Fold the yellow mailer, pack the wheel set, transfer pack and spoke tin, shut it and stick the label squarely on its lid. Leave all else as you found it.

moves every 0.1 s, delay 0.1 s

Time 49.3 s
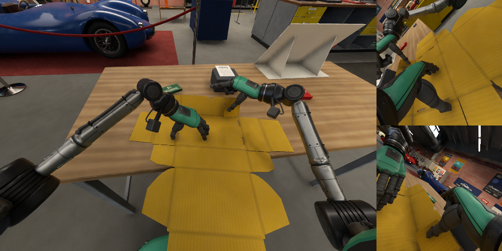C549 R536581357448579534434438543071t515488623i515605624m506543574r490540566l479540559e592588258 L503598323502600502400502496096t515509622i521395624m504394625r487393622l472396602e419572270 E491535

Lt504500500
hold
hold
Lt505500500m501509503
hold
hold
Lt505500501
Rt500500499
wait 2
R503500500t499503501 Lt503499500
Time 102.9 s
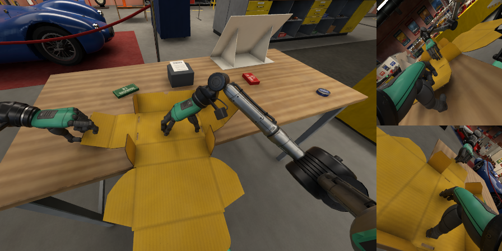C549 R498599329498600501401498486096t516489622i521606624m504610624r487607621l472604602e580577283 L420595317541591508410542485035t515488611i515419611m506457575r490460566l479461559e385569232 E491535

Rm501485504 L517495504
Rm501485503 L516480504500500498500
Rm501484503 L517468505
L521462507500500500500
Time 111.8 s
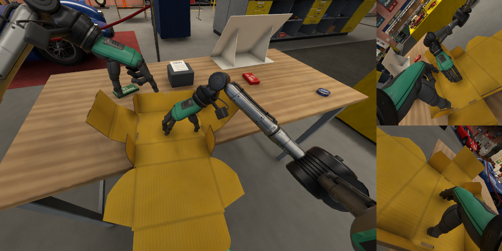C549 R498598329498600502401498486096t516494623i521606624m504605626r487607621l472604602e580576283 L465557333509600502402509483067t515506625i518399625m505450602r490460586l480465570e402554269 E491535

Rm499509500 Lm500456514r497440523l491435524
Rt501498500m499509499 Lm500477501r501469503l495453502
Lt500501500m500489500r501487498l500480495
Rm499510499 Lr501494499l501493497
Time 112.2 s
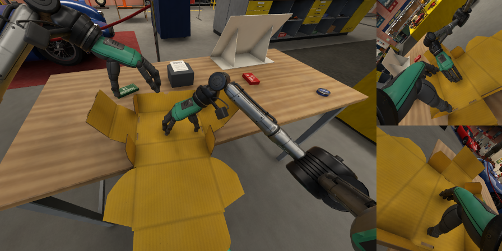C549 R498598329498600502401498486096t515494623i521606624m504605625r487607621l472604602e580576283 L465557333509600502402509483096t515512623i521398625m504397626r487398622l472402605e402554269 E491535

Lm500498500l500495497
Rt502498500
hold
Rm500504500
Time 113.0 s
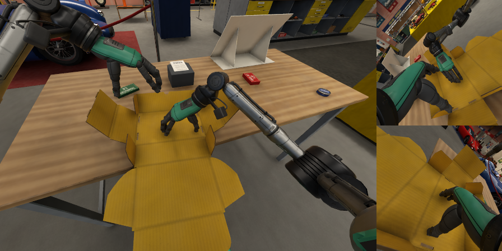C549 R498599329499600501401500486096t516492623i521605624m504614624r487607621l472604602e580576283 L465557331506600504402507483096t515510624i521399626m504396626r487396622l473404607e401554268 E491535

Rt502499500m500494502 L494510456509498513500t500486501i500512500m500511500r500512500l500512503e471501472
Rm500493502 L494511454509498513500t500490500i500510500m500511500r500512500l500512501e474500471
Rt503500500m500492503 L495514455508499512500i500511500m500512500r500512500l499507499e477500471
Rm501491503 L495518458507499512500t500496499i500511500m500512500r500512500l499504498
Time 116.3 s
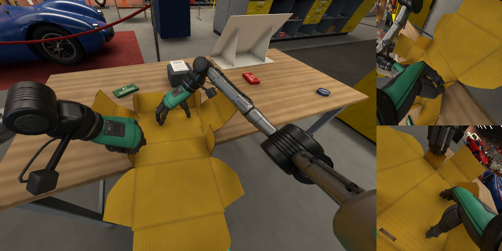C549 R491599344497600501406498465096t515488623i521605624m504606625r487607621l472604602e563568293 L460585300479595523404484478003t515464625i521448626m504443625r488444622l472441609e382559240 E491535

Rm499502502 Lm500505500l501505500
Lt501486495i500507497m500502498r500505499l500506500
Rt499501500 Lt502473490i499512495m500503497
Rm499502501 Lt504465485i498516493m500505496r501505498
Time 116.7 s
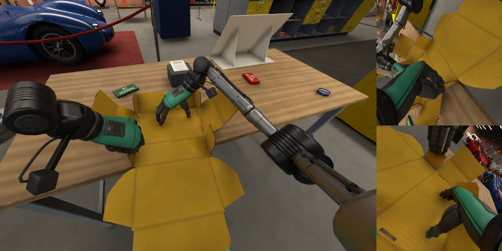C549 R491598344497600501406497465096t515488623i521605624m504606626r487607621l472604602e563568293 L460585300479595523404484478000t515462624i521449625m504447625r487449622l472449610e382559240 E491535

Lt504468485i498517492m500506497r501507497
L499501501500500500500
hold
Rt500502500m499502501 Lr502508496
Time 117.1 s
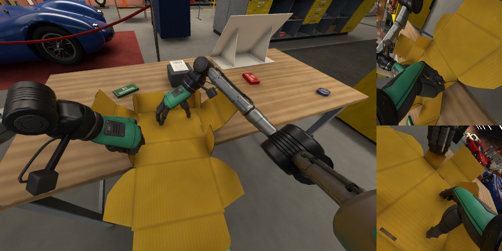C549 R491599344497600501406497465096t515488623i521605624m504606626r487607621l472604602e563568293 L460585300479595524404484479000t515461625i522449626m504448624r486449622l472450610e382559240 E491535

hold
Rt500503500 L499499505497500500500
Rt500503501 L497494513492500499500
Rt500504501 L496490521487499498500
L495490525485499497500
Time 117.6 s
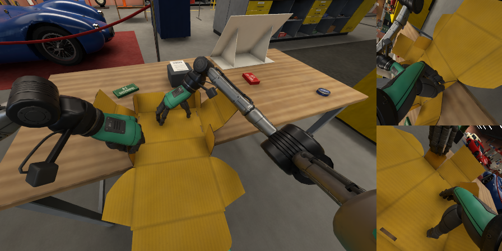C549 R491599344497600501406497465096t515490622i521605624m504606625r487607621l472604602e563568293 L460584302479596518403483480000t515461625i522449626m504448624r487449622l472450610e384559243 E491535

Rt501503501 L494493527485499497500
Rm500502501 L494495528485499498500
Rm501502501 L495498529485499498500
Rt501501500m502502501 L495502530485499498500
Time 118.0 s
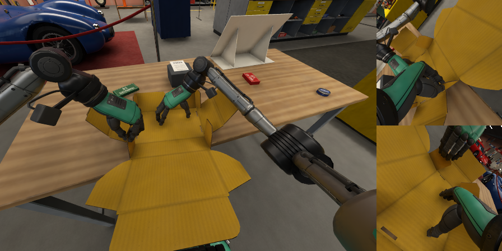C549 R491599345497600501406498465096t515491623i521605624m502607625r487607621l472604602e563568294 L459580310483598495403483484000t516461625i522449625m504448624r487448623l472450610e391560255 E491535

L494506530485499498500
Rm503502501 L494510529485499498500t502469485m501505498r502510495
R500505501 L494514527486499498500
R500484504m503501501 L495517525486500498500
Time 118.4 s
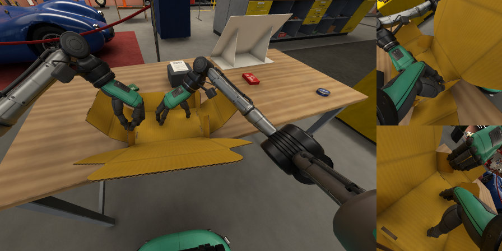C549 R491599345497600501406498465096t515491623i521605624m502607625r487607621l472604602e563568294 L457580321488594469402484488000t516461625i522450625m504447625r486449622l472450610e403558269 E491535

R502463508t501499500m504500500 L495519522486500498500
R508449514t500497500m501499499 L496519517488499499500
R514450517t499497500m499499499 L497517511492499500500
R516452518499502499500 L498513505
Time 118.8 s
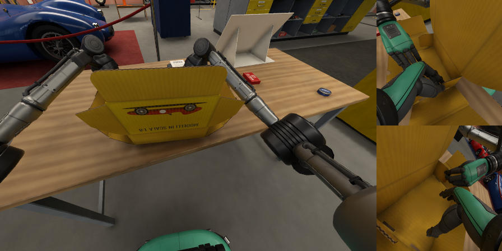C549 R494583348501600501406501465096t516489623i521605624m506607625r487607621l472604602e561558298 L456584329492587451401485491000t516461625i522449625m504447625r487454620l472450610e414555276 E491535

R518457519499507499500t500499500m499499500 Lt502469485i497517492r500499501
R520466517497512499500
R522476516496516500500
R522485514496518500500
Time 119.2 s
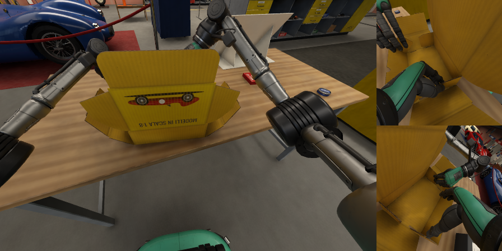C549 R502566356502600497403501477096t515488623i521605624m504606625r487607621l472604602e562549301 L456585330492586450401485491000t515461625i522449625m504447625r488456620l472450610e414554276 E491535

R520491511496519500500e517497498
R518494510496518500500
R518495509496518499500
R517497509496518499500
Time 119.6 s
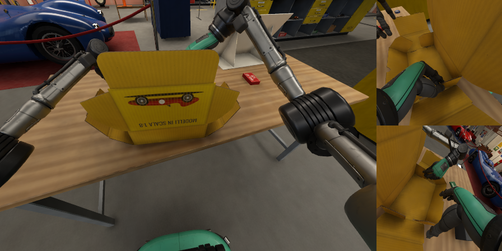C549 R510562360500600492400500501096t515488623i521605624m504606625r487607621l472604602e567548300 L456585330491586450402485491000t515461624i522449625m504447625r488455620l472450610e414554276 E491535

R517497509496518500500
R518496509496518500500
R518496509497518500500
R517496508497518500500
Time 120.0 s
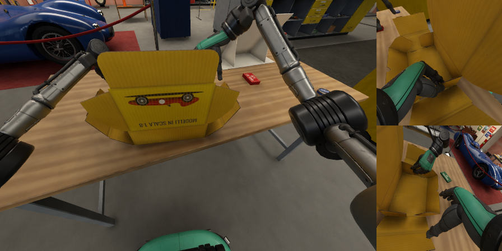C549 R518560364497599486404502529096t515488623i521605624m504606625r487607621l472604602e573549299 L456586330492586450402485491000t515461624i522449625m504447625r488455620l472450610e414554276 E491535

R518496508496518500500 Lt503470485m500507496
R518496509496518500500
R518497509496518500500
R517497508496518499500
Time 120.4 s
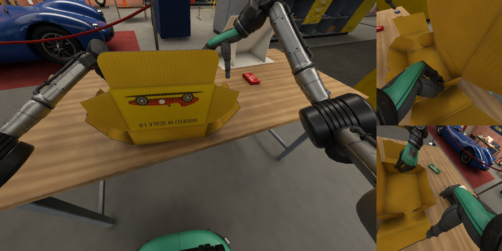C549 R525558367492598482416503553096t515488623i521605624m504606625r487607621l472604602e578549297 L456586330492586450402485491000t515460624i522449625m504447625r488455620l472450610e414554276 E491535

R517498508496518500500
R517500509496517501500
R518505508496517501500
R516513507496518502500
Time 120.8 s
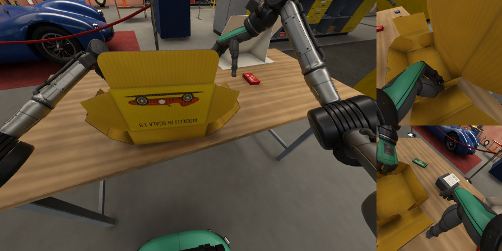C549 R533558371487597478433507574096t515488623i521605624m504606625r487607621l472604602e582549296 L456586330492586450402485491000t515460624i522449625m503447625r488455620l472450610e414554276 E491535

R515524507496517504500
R512535505496515506500
R509535504497513506500e514519486
R504520502
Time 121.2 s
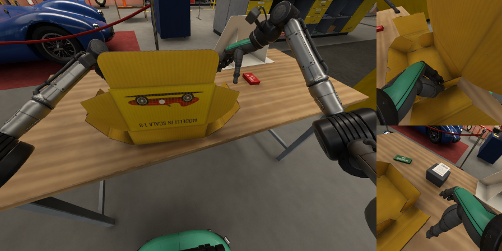C549 R539567373475594477453509588096t515488623i521605624m504606625r487607621l472604602e587555292 L456586330492586450402485491000t515460624i522449625m503447625r488455620l472450610e414554276 E491535

R501505500
Lt503470486i497518491
R499500500500500500500
R500500500
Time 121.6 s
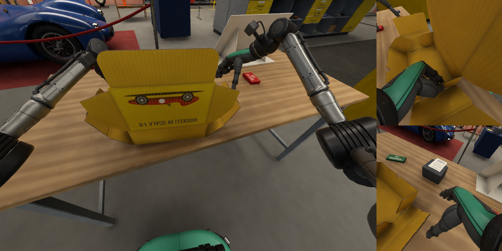C549 R540572374471593478458509590096t515488623i521605624m504606625r487607621l472604602e589557290 L456585330492586450402485491000t515461624i522449625m503447625r488455620l472450610e414554276 E491535

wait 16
Lt504470486m501508496
hold
hold
hold
hold
hold
hold
hold
hold
R497500500
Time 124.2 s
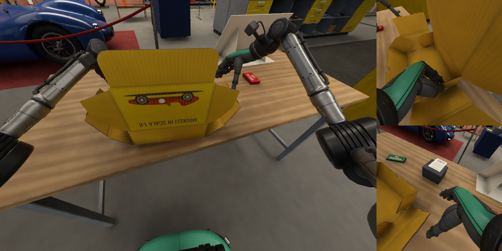C549 R540572374471593478458509590096t515488623i521605624m504606625r487607621l472604602e589557290 L456585330492586450402485491000t515461624i522449625m504447625r488455620l472450610e414554276 E491535

R483499499499501498500
R468497497498502496500
R458493495497503494500
R455489493497502492500
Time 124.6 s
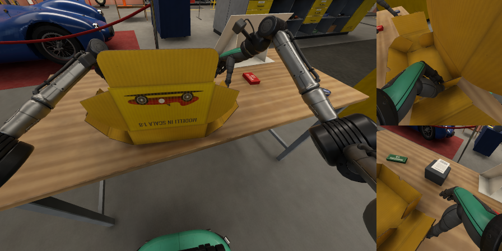C549 R531571373474594476460512591096t515488623i521605624m504606625r487607621l472604602e586557291 L456585330491586450402485491000t515461624i522450625m504447625r488455620l472450610e414554276 E491535

R456490493496501491500
R458494494495501490500
R463501495494501489500
R468509496492501489500
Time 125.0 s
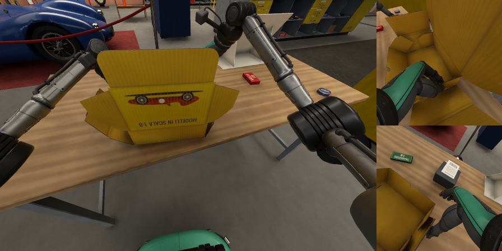C549 R513568370487594470465524590096t515488623i521605624m504606625r487607621l472604602e573552298 L456585330491586450402485491000t515461624i522450625m504447625r488455620l472450610e414554276 E491535

R477515497489501489500
R485519497488500490500
R491523498489500490500
R496524499490500490500t501502500
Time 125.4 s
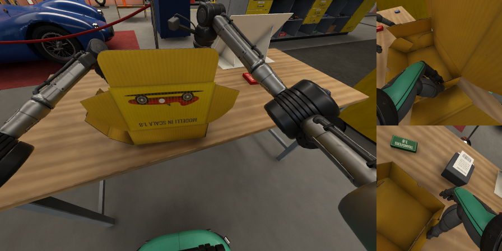C549 R505575368501589454471544585096t515486622i521605624m504606625r487607621l472604602e558545302 L456585330491586450402485491000t515461624i522449625m504447625r488455620l472450610e414554276 E491535

R498516499494500494500
R499506500498500498500t501504501
Li498519490m501508495
R501501501t500505501
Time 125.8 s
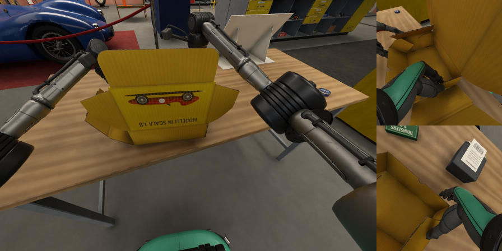C549 R504580367508584447474553580096t515486622i521605624m504606625r487607621l472604602e549542302 L456585330491586450402485491000t515461624i521450625m504447625r488455620l472450610e414554276 E491535

Rt500506502
R500501500501500500500t500513503i500494501m500497500r500497500l500498501 Li499517492m500506497
R500501498502499500500t500517503i500488501m500491500r500491500l500494503
R501501494504499500500i500486500m500488500r500488500l500490505
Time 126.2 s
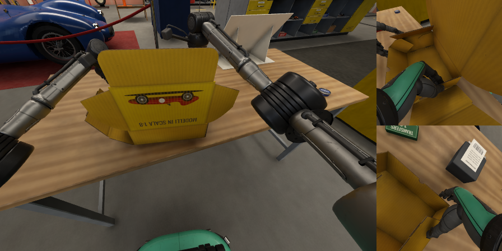C549 R504580367509585448474553581094t515491623i521598625m504602625r487602622l473599605e550543302 L456586330491586450402485491000t515461624i521449625m504447625r488455620l472450610e414555276 E491535

R502499492506500501500t500503501i500501500m500488500r500488500l500490504 Li498519491m501507496
R503498490508500502500t499502500i500501500m500499500l500497501
R503497489509500503500t500508501i500495500m500501500r500496500l500499500
R502498489508500503500t501512501i500491500m500501500r500498500 Li499517491m500506496
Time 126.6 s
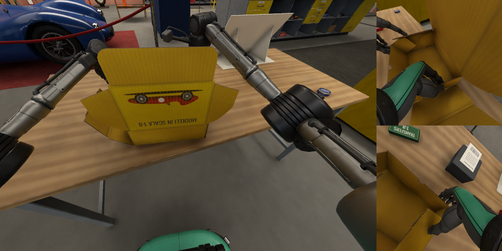C549 R505579364508589455473545585085t514495624i521596625m504594625r487591622l473591608e557548301 L456586330491586450402485491000t515461625i520450625m505447625r488455620l472450610e414555276 E491535

R502500490t501512501
R502501491502500501500t501511500i500494500m500497500r500498500l500498501e513505497
R502502492t501510500i500493500m500495500r500496500l500497501
R502503493500500500500t501510500i500491500m500494500r500495500l500495501
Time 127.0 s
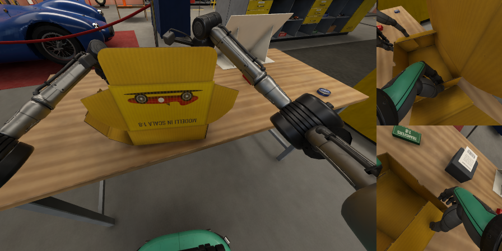C549 R506578360506592461472539588067t515509625i521588625m504593625r487589621l472591609e564552300 L456586330491586450402485491000t514461624i520449625m504447624r488455620l472450610e414555276 E491535

R502503492499500500500t501511499i500490500m500493500r500494500l500494500
R502503492499500500500t501508499i500492500m500494500r500494500l500494500
R502503494499500500500t501504500i500493500m500495500r500493500l500494500
R502503495499500500500t501502500r500494500l500495500
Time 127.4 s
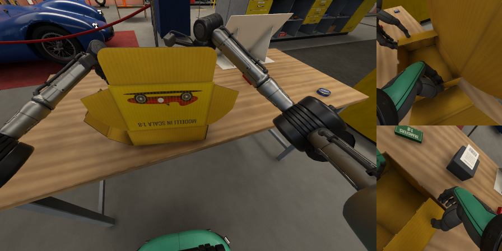C549 R506579357506591460472540587052t515516624i521582625m504585625r487581621l473582609e566553299 L456586330491586450402485491000t514461624i520449625m504447624r488455620l472450610e414555276 E491535

Rt500501500i500495500m500498500 Lt506470486i499517492m501507497r501502499
Rt500500499
Ri500497500
Rt500499500 Li498519491
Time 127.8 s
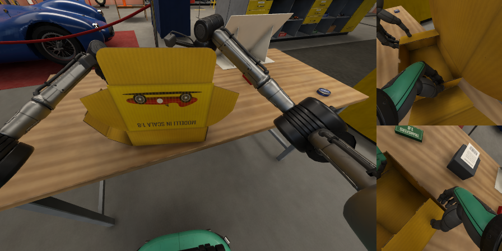C549 R507579357506591459472541587053t515514624i521581625m504582625r487576622l473578609e567553299 L456586329491586450402485491000t515460624i521449625m505446625r489455620l472450610e414555276 E491535

Rm500501500
Ri500498500
R500503497500500500500
R500505492501503500500
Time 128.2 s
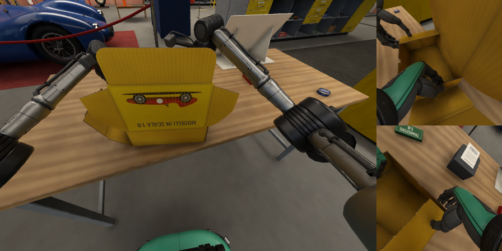C549 R507579356506591459472541587055t515512624i521581625m504583625r488576622l473578609e567553299 L456586329491586450402485491000t515460624i521449625m505446625r489456620l472450610e414555276 E491535

R500508488502506501500
R500513490504505502500t501501500
R500516494506502502500 Lt506470486i499517491
R500513497
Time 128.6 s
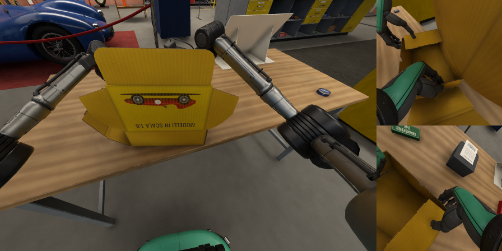C549 R507582353502593463477537590056t514511624i521581625m504583625r487576622l473578609e570557297 L456586329491586450402485491000t514460624i520450625m505446625r489456619l472450610e414555276 E491535

R501507498
hold
hold
L499502500500500500500t505477490i499513494m499506497r500499500
Lt502492497i500504498m500502499r500499500
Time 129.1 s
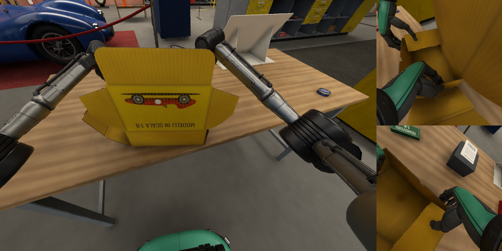C549 R507584353502594465477535591056t515511624i521581625m504583625r487576622l473578609e572559296 L456586329491586450402485491000t514460624i520450625m505446625r489456619l472450610e414555276 E491535

L500501501t500501500i501500500m500499500l500499500
L500500501i501499500m501498500r500499500l500498500
L500498500t500501500i500498500m501498500r500498500l500497500e497496500
L500493500t500501500i500498500m500497500r500497500l500497500e495492501
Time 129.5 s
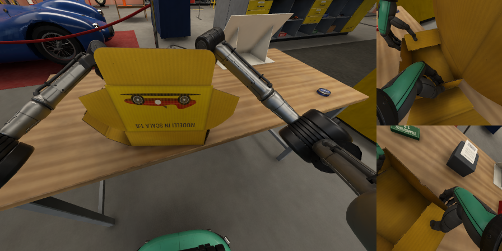C549 R507584353502594465477535591056t515511624i521581625m504583625r488576622l473578609e572559296 L456586329491586449401485492002t514463625i520448625m505445625r489456619l472449609e414555276 E491535

L499480502t500505500i501493500m500495500r500492501l501494500e496485503
L499468504t501510499i501488500m499490500r500487501l500485500e497478505
L497460505t501514499i501483500m499485500r499477502l500482500e499471507
L494458506501500500500t500516500i500482501m499484500r499476502l500484500e499469506
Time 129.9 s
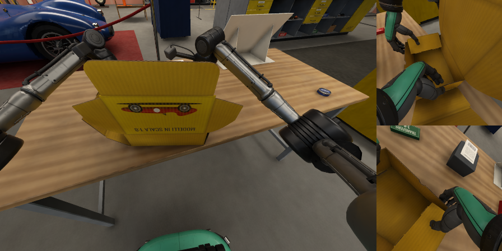C549 R507584353502594465477535591056t516511624i521581625m504583625r488576622l473578609e572559296 L455576330491586450401485492018t515470624i521438625m505436625r489444620l472437610e413545278 E491535

L486460504506500498500t500517500i500482500m499483500l500483500e489475498
L478468499510501496500t500514500i500486500m500487500r499484500l500484500e479487490
L474480495513501495500m500492500e471498482
L474491493515501494500m500497500l501495499e468505477
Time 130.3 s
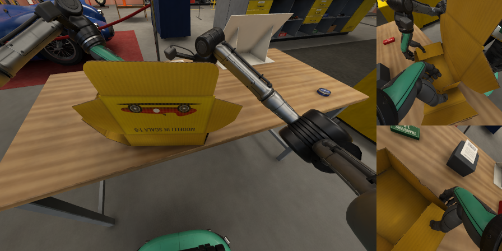C549 R507584353502594465477535591056t516511624i521580625m504583625r487576622l473578609e572559296 L450562332493590457401488491055t515488624i521418625m504417625r488421622l472417610e408538276 E491535

L475496491516502494500
L475496491516502494500
L475497490516502494500
L475497490516501494500
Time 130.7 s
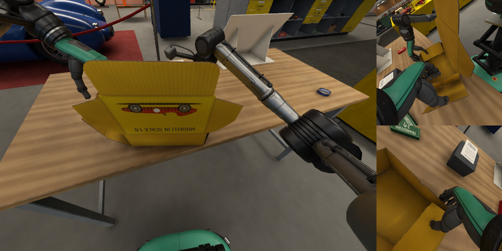C549 R507584353502594465477535591056t516511624i521580625m504583625r487576622l473578609e572559296 L437559329502599483400501492062t515492624i521415625m504415625r487414622l473412609e391542262 E491535

L474498491515501494500
L473499492515502493500
L469503492515502492500
L464509493514501491500
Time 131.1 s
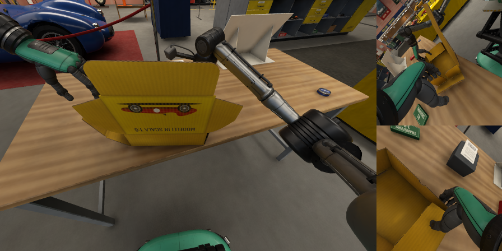C549 R507584353502594465477535591056t516511624i521580625m504583625r488576622l473578609e572559296 L428558326510599504401510495062t515492624i521415625m504415625r487414622l473412609e384544252 E491535

L459516495511502490500
L459519497508502490500
L474513498504501493500
L491505499
